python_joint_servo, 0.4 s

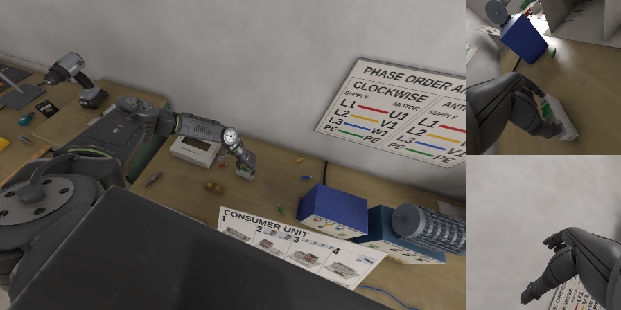R joints 4 75 46 132 56 -66 136, 448 -381 1493, 85 52 8, 53 -84 -15, 81, tips 13 -10 103, 18 89 104, 3 89 105, -11 90 102, -24 88 86. L joints 64 36 -107 80 117 -34 -74, 453 101 848, 0 0 -100, 6 100 0, 35, tips 13 -6 105, 13 -72 105, 6 -36 62, -8 -34 55, -18 -33 50. Torso joints 860. Base. Head 22 58. Camera 117 25 1516, 49 20 -85, 38 -93 0
right.servo_j([0.067, 1.316, 0.803, 2.298, 0.985, -1.152, 2.376])
right.gripper.move(0.081)
right.move_thumb(0.013, -0.010, 0.103)
right.move_index(0.018, 0.089, 0.104)
right.move_middle(0.003, 0.089, 0.105)
right.move_ring(-0.011, 0.090, 0.102)
right.move_little(-0.024, 0.088, 0.086)
left.servo_j([1.121, 0.627, -1.872, 1.390, 2.041, -0.593, -1.290])
left.gripper.move(0.035)
left.move_thumb(0.013, -0.006, 0.105)
left.move_index(0.013, -0.072, 0.105)
left.move_middle(0.006, -0.036, 0.062)
left.move_ring(-0.008, -0.034, 0.055)
left.move_little(-0.018, -0.033, 0.050)
torso.move(0.860)
base.move(0.000, 0.000, 0.000)
head.move(0.386, 1.011)

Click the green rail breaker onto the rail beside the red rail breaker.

right.servo_j([0.066, 1.315, 0.804, 2.299, 0.984, -1.152, 2.376])
left.servo_j([1.101, 0.613, -1.871, 1.361, 2.051, -0.584, -1.315])
left.gripper.move(0.028)
left.move_thumb(0.013, -0.011, 0.105)
left.move_index(0.013, -0.065, 0.105)
head.move(0.383, 1.011)
